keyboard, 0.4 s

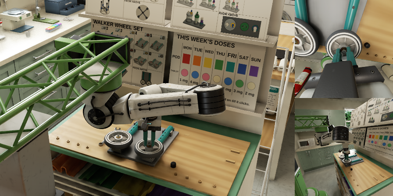R 17 955 1389, 0 100 0, 100 0 -5, 20. Base. Camera 1059, 0 47 88, 100 -1 0

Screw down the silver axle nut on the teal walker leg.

> q8 x20
